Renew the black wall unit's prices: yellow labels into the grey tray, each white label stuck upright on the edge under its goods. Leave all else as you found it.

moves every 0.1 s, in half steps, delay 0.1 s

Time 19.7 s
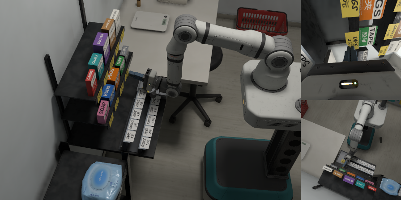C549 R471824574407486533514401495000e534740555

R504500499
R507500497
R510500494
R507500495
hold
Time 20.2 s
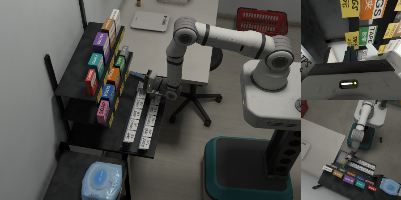C549 R472824574408485537514401495000e534740552

hold
hold
R505500497
R510500494
R514500491500498500500
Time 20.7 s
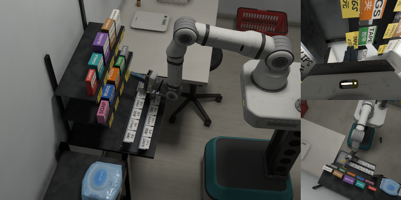C549 R473824573408486537513401495000e534740551

R517498489500496500500
R522498493496496491500
R525498497494498482500
R529496500490500473500
R531498501488498469500
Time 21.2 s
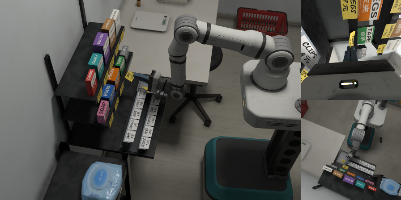C549 R478824571407492535507400497000e535736551

R530500505487496464500
R527504508488496462500
R524504511488496462500
R522506513489494465500
R519506516489494465500
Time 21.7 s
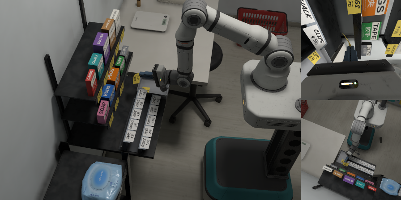C549 R485824573409525532476403508000e542717554

R517508518490494463500
R514510520490492463500
R514512521490492463500
R512514521490492463500
R508516518492494463500
